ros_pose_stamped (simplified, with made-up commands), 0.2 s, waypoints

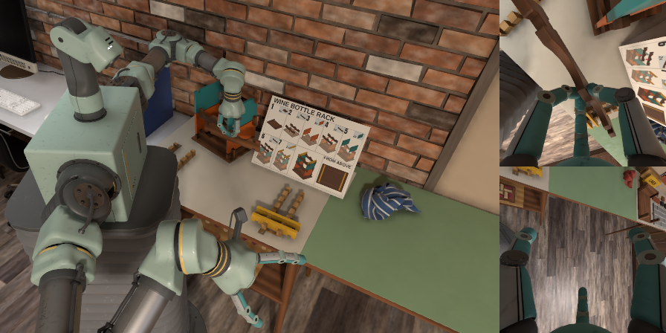R 408 -307 397, 61 26 -75, 56 -81 18, 142, tips 0 -82 147, 71 41 147, -71 41 147. L 349 422 226, 1 1 -100, 53 85 1, 6, tips 0 15 145, 5 -7 143, -5 -7 142. Base. Camera 323 -710 1020, 7 76 -64, 100 -4 6
right_pose: {position: {x: 0.4079, y: -0.3069, z: 0.3967}, orientation: {x: -0.882, y: -0.310, z: -0.355, w: 0.024}}
right_gripper: {position: 0.1421}
right_thumb: {thumb_x: 0.0000, thumb_y: -0.0818, thumb_z: 0.1467}
right_index: {index_x: 0.0707, index_y: 0.0408, index_z: 0.1467}
right_middle: {middle_x: -0.0707, middle_y: 0.0408, middle_z: 0.1467}
left_pose: {position: {x: 0.3491, y: 0.4215, z: 0.2263}, orientation: {x: 0.275, y: 0.962, z: 0.004, w: 0.004}}
left_gripper: {position: 0.0057}
left_thumb: {thumb_x: 0.0000, thumb_y: 0.0147, thumb_z: 0.1453}
left_index: {index_x: 0.0053, index_y: -0.0072, index_z: 0.1426}
left_middle: {middle_x: -0.0052, middle_y: -0.0073, middle_z: 0.1421}
base: {forward: 0.0000, left: 0.0000, turn_left: 0.000}

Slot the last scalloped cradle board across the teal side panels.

right_pose: {position: {x: 0.4076, y: -0.3067, z: 0.3969}, orientation: {x: -0.882, y: -0.310, z: -0.355, w: 0.024}}
left_pose: {position: {x: 0.3325, y: 0.4636, z: 0.2844}, orientation: {x: 0.298, y: 0.955, z: 0.005, w: 0.002}}
left_gripper: {position: 0.0166}
left_thumb: {thumb_x: 0.0000, thumb_y: -0.0095, thumb_z: 0.1295}
left_index: {index_x: -0.0174, index_y: 0.0099, index_z: 0.1224}
left_middle: {middle_x: 0.0166, middle_y: 0.0097, middle_z: 0.1227}
base: {forward: 0.0001, left: -0.0001, turn_left: 0.000}
